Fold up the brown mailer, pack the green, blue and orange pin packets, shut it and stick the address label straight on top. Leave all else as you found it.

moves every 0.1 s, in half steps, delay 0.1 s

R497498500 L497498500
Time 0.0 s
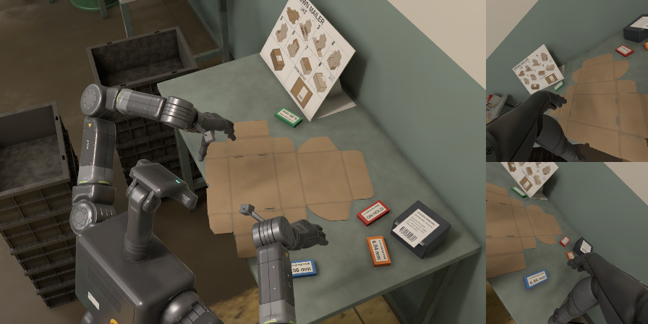C549 R532802436500600500572500569096t515488623i521606624m504606625r487607622l472604602e515765340 L479795517500600500428500431096t515512623i521394624m504394625r487393622l472396602e398773540

E498510
E493535
E487567
E481592
E480599
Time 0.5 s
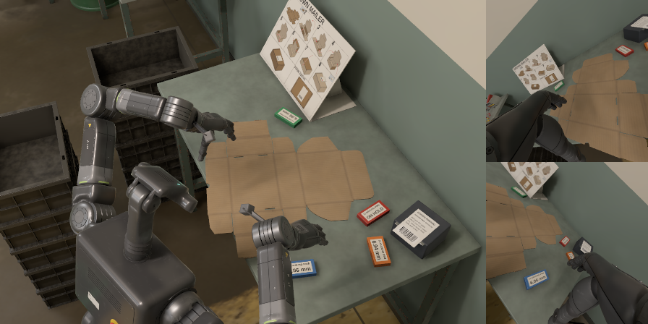C549 R532802436500600500572500569096t515488623i521606624m504606625r487607622l472604602e515765340 L479795517500600500428500431096t515512623i521394624m504394625r487393622l472396602e398773540

E483586
E489556
hold
hold
hold
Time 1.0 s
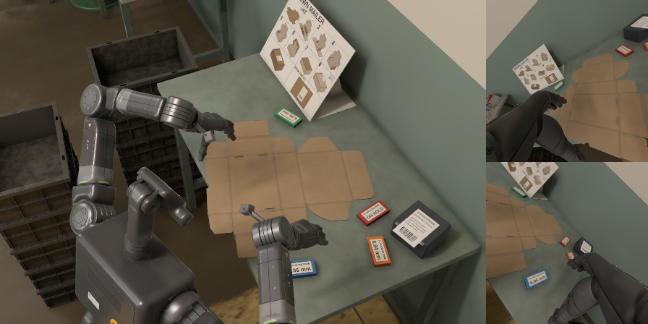C549 R532802436500600500572500569096t515488623i521606624m504606625r487607622l472604602e515765340 L479795517500600500428500431096t515512623i521394624m504394625r487393622l472396602e398773540

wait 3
R499496499
R497490497 L497492497
R496482496501500499500e491480497 L496480496501500499500e507498501
R494472497e487462496 L496468496e509490503
R494462497e484446496 L494460497e506480500
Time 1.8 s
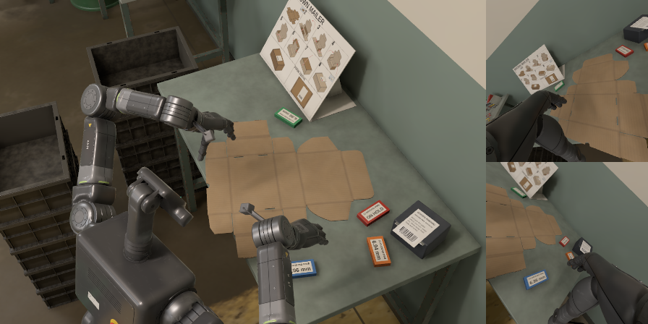C549 R532801436500600500572500569096t515488623i521606624m504606625r487607622l472604602e514764340 L479793517500600500428500431096t515512623i521394624m504394625r487393622l472396602e399772540

R496456499e486440497 L494456497e503472497
R499448499e483434498 L496448499e503466494
R499442499e482434499 L499442499e504464490
R497446500501500499500e484440499 L500448500501500499500e503464491
R497452500e489444497 L500454500e500464492
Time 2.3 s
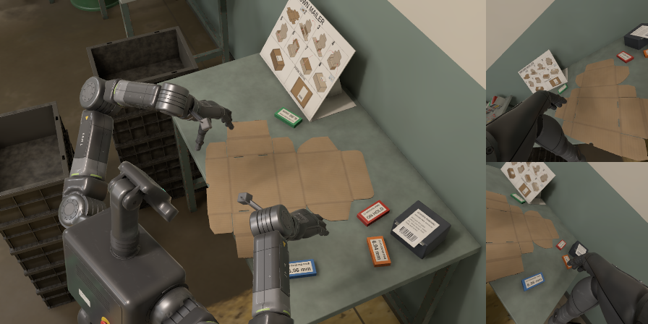C549 R531789435500600500572499569096t515488623i521606624m504606625r487607622l472604602e510749339 L478781516500600500428500431096t515512623i521394624m504394625r487393622l472396602e400765538

R497456500e490444499 L497458500e497464492
R499458499e490444499 L497458500e496464493
R499458499e492444500 L497458500e497464492
R499454499e492444500 L497456500e497462492
R497452500e490442502 L499452499500500500500e498460490
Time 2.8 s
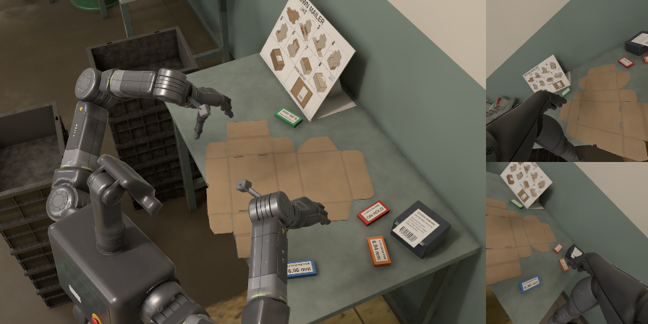C549 R531778435501600501572499569096t515488623i521606624m504606625r487607622l472604602e507734339 L478770516501600501428501431096t515512623i521394624m504394625r487393622l472396602e399756536

R499454501e490444502 L499454499e498460490
R499458501e493448502 L499458501e498464493
R500456500e493450502 L499458501e498464493
R500456500e493450502 L500458500e501464493
R499456501500500500500e496450502 L500458500e501464493
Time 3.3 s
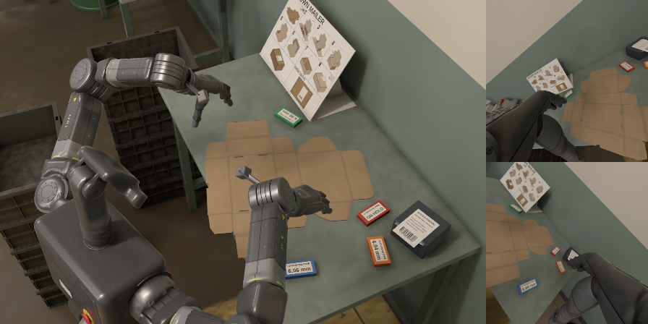C549 R531767435501600501572499569096t515488623i521606624m504606625r487607622l472604602e505720339 L478759516501600501428501431096t515512623i521394624m504394625r487393622l472396602e399746534

R499456501e496450502 L499456501e500464494
R499458501e496450502 L499458501e500464494
R500458500e496450502 L499458501499500501500e500464494
R500456500e496450502 L499456501e503462494
R499454501500500500500e497450503 L500454500e503464494
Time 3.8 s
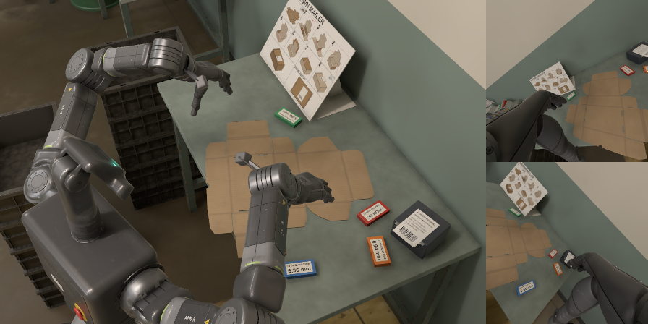C549 R532756435501600501572499569096t515488623i521606624m504606625r487607622l472604602e504708339 L479748516500600500428500431096t515512623i521394624m504394625r487393622l472396602e399737532

R499454501e497450503 L500454500e504464496
R499454501e497450503 L500456503e503464497
R500456500e499452501 L500456503e503466497
R500456500499500501500e500452503 L499456501e506468497
R499456501e500452503 L500456500e507468498
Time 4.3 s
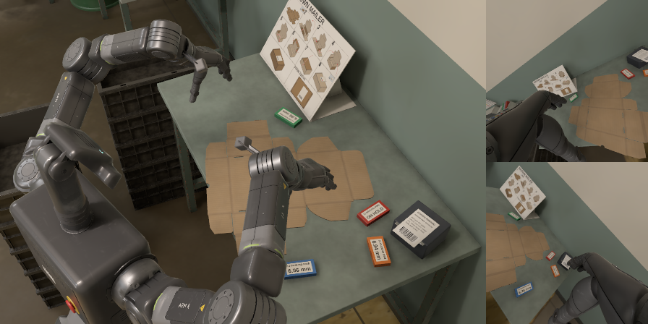C549 R532745436501600501572499569096t515488623i521606624m504606625r487607622l472604602e503695340 L479737517500600500428500431096t515512623i521394624m504394625r487393622l472396602e400727531

R499460501e500454503 L499462501e506472500
R499468501e501458501 L499468501e507476501
R499478501e503472500 L499480501e509490503
R497488500 L500488500e507500501
Le508506500
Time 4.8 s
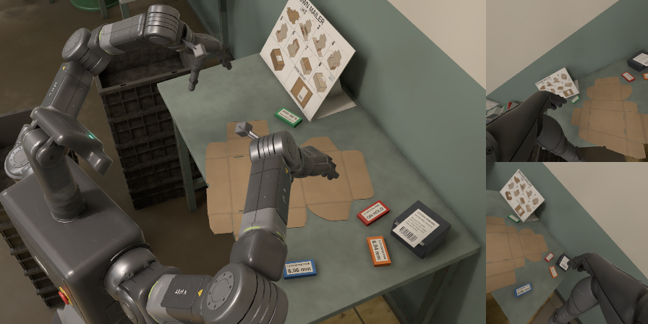C549 R532736436500600500572500569096t515488623i521606624m504606625r487607622l472604602e503684340 L479729517500600500428500431096t515512623i521394624m504394625r487393622l472396602e402721531

R499496499
hold
hold
hold
B500503498
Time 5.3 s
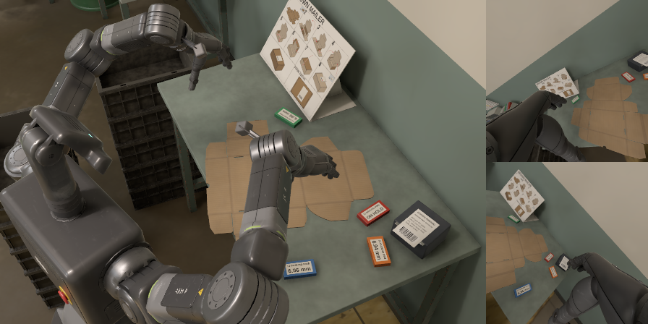C549 R532736436500600500572500569096t515488623i521606624m504606625r487607622l472604602e503684340 L479728517500600500428500431096t515512623i521394624m504394625r487393622l472396602e403722531

B502512491
B504524482
B505536473
B506545467
B508552461
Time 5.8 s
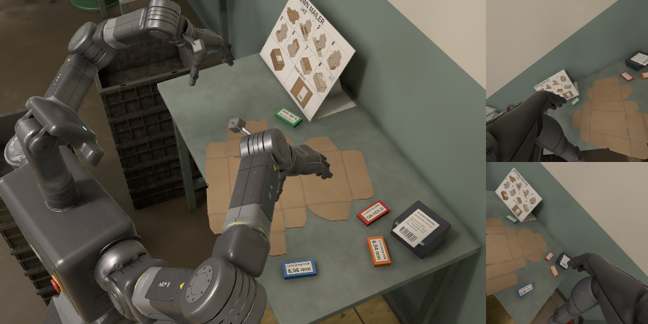C549 R527736438500600500576500565096t515488623i521606624m504606625r487607622l472604602e494683344 L479728522500600500424500435096t515512623i521394624m504394625r487393622l472396602e402722540

B510557458
B510560456
B510560455
B510557457
B508551461
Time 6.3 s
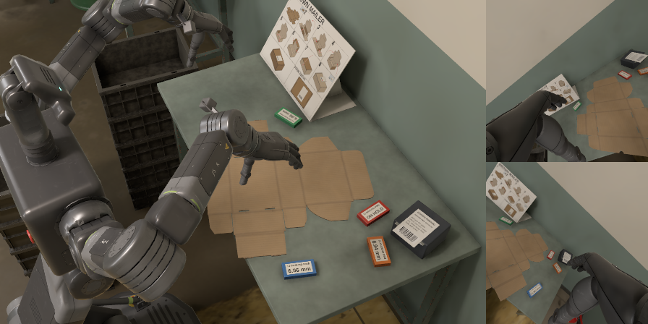C549 R512736447500600500586500551096t515488623i521606624m504606625r487607622l472604602e466684359 L479728538500600500414500449096t515512623i521394624m504394625r487393622l472396602e407722567

B507544467
B505535474
B503524482
B501512491
hold
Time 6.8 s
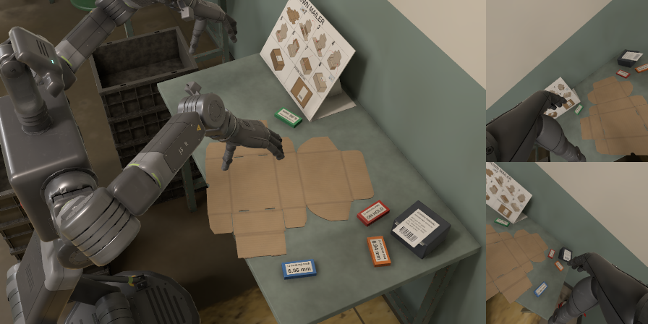C549 R504736455500600500591500542096t515488623i521606624m504606625r487607622l472604602e447684372 L480729549500600499410500457096t515512623i521394624m504394625r487393622l472396602e412722585

hold
hold
hold
hold
hold
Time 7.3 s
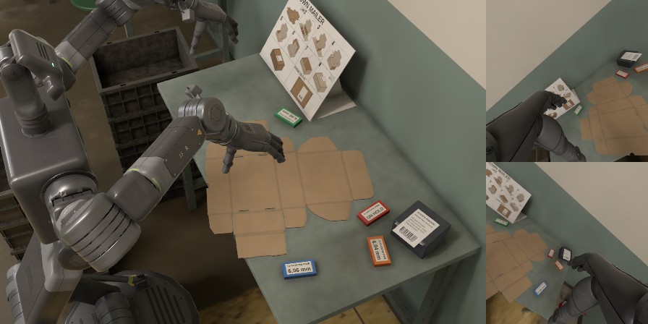C549 R504736453500600500591500542096t515488623i521606624m504606625r487607622l472604602e446684372 L480728547500600500409500458096t515512623i521394624m504394625r487393622l472396602e412722586

R499498497
R507498485503502499500
R513498471505506498500
R519498458506508496500
R523502447508508497500e485530460
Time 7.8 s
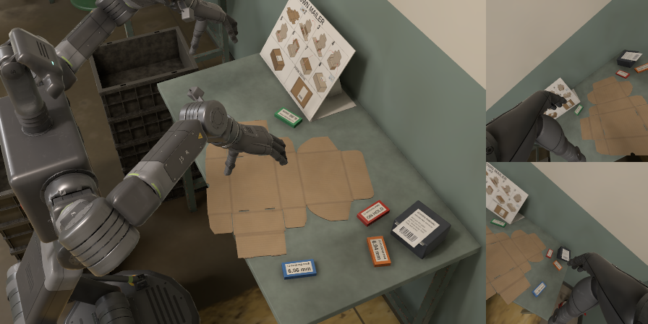C549 R506736450501600502592498540096t515488623i521606624m504606625r487607622l472604602e446686370 L480728547500600500409500457096t515512623i521394624m504394625r487393622l472396602e412722586

R527508437509510495500e484538453
R529514432511510496500e487550448
R531524428512510497500e489564444
R531536428514508498500e490576445
R529548437513506500500e495588445
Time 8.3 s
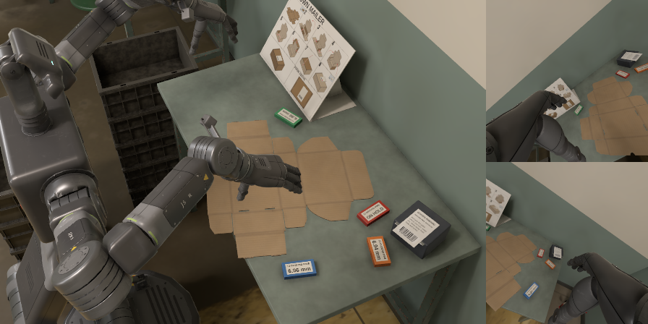C549 R514740434504599512595492532096t515488623i521606624m504606625r487607622l472604602e442697358 L480728547500600500409500457096t515512623i521394624m504394625r487393622l472396602e412722586

R527562451515504500500
R523574469515500500500
R519582493513494501500e522610473
R515590516512490503500e535616487
R514600537510490507500e547620500
